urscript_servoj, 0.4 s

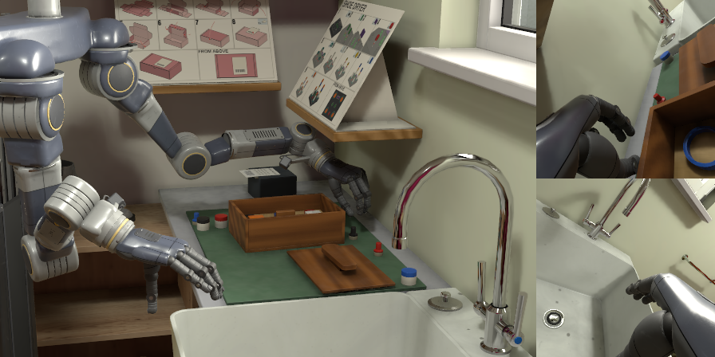R joints -87 12 139 130 36 -83 -47, 384 -327 991, 34 -1 -94, 94 1 34, 96, tips 15 -12 123, 21 106 124, 4 106 125, -13 107 122, -28 104 102. L joints 48 48 -20 43 73 -69 -87, 618 431 917, 38 -13 -91, -72 58 -38, 24, tips 15 -27 125, 24 -66 125, 7 -67 125, -10 -40 66, -21 -40 59. Torso joints 647. Base. Camera 721 -1601 1557, -15 95 -27, 99 16 1
servoj([-1.5230, 0.2045, 2.4180, 2.2656, 0.6279, -1.4477, -0.8173]) # right
rq_move(0) # right
set_thumb([0.015, -0.012, 0.123]) # right
set_index([0.021, 0.106, 0.124]) # right
set_middle([0.004, 0.106, 0.125]) # right
set_ring([-0.013, 0.107, 0.122]) # right
set_little([-0.028, 0.104, 0.102]) # right
servoj([0.8404, 0.8315, -0.3523, 0.7572, 1.2713, -1.2066, -1.5159]) # left
rq_move(190) # left
set_thumb([0.015, -0.027, 0.125]) # left
set_index([0.024, -0.066, 0.125]) # left
set_middle([0.007, -0.067, 0.125]) # left
set_ring([-0.010, -0.040, 0.066]) # left
set_little([-0.021, -0.040, 0.059]) # left
set_torso([0.647])
set_base([0.000, 0.000, 0.0000])

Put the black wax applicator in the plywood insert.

servoj([-1.5227, 0.2056, 2.4190, 2.2668, 0.6284, -1.4488, -0.8182]) # right
servoj([0.8008, 0.8787, -0.3772, 0.6821, 1.2274, -1.2095, -1.4119]) # left
set_thumb([0.015, -0.026, 0.125]) # left
set_index([0.023, -0.067, 0.125]) # left
set_little([-0.021, -0.040, 0.060]) # left
set_base([0.000, 0.000, 0.0003])
